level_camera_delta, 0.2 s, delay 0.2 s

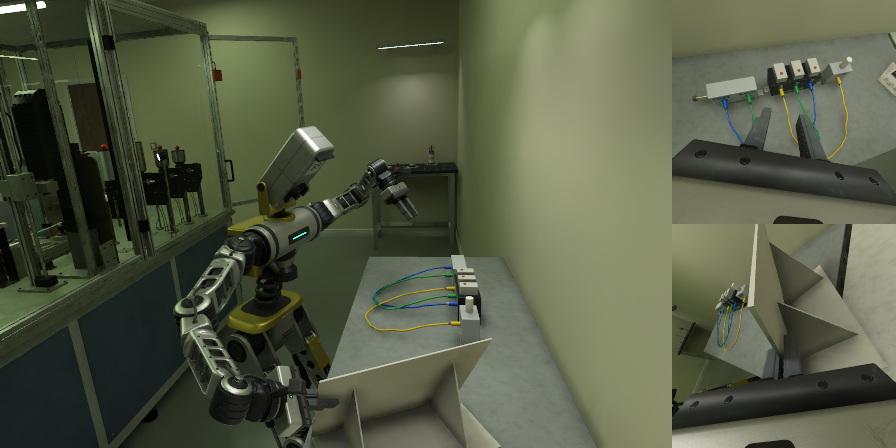R -48 553 719, 76 43 49, 25 51 -83, 3. L 242 398 1491, 51 77 -39, -60 0 -80, 36. Base. Camera 704, -2 27 96, 100 7 0

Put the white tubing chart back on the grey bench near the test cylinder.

R499490502500500500497 L500500500 B500500500
